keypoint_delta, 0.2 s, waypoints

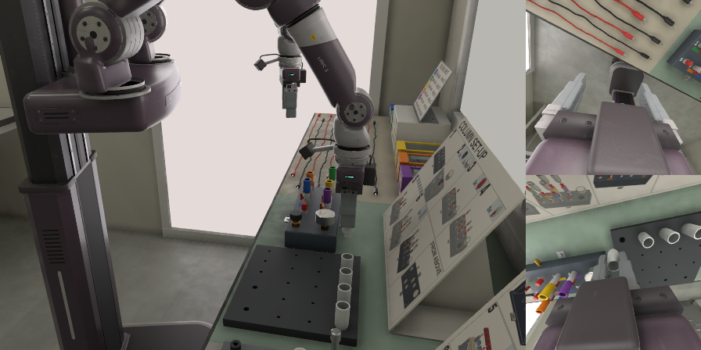R 167 414 775, 2 100 0, -23 0 -97, 22. L 75 313 1264, 0 100 0, 6 0 -100, 94. Base. Camera 1297, 0 38 92, 100 1 0

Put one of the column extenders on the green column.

R502470547498500496500500505 L500500501500500500500501500 B500500500
